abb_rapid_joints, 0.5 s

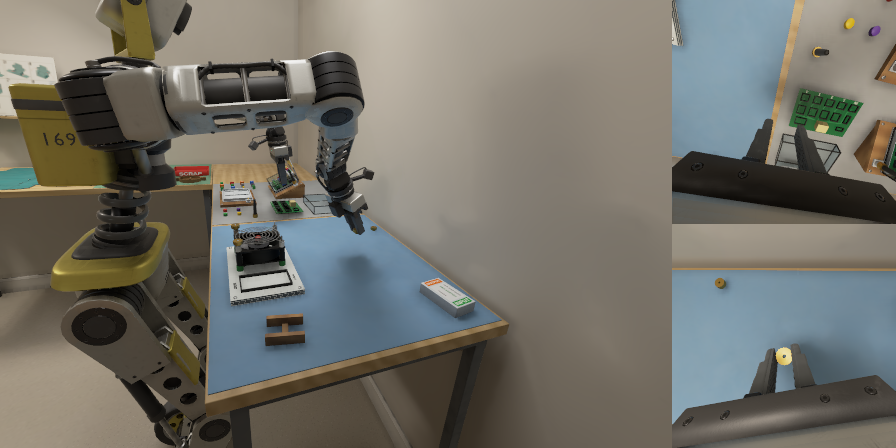R joints 100 10 -124 92 -113 47 79, 519 2 87, 45 14 -88, 30 -95 1, 20. L joints 116 82 -124 122 -96 76 -139, 372 350 152, 14 0 -99, -2 100 0, 31. Torso joints 431. Base. Camera 190 -723 399, 32 88 -36, 94 -33 5
T_ROB_R: MoveAbsJ [99.8,10.2,-124.4,91.6,-113.0,47.0,78.6], vmax, fine, tool0;
T_ROB_R: g_MoveTo 20.1;
T_ROB_L: MoveAbsJ [116.5,81.6,-123.5,121.7,-95.9,75.6,-138.9], vmax, fine, tool0;
T_ROB_L: g_MoveTo 31.2;
Set_torso [430.8];
Set_base [0.0,0.0,0.0];

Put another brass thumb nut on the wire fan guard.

T_ROB_R: MoveAbsJ [106.3,9.7,-121.4,114.4,-119.9,50.5,86.1], vmax, fine, tool0;
T_ROB_R: g_MoveTo 0.2;
T_ROB_L: MoveAbsJ [116.5,81.6,-123.5,121.8,-95.9,75.6,-138.9], vmax, fine, tool0;
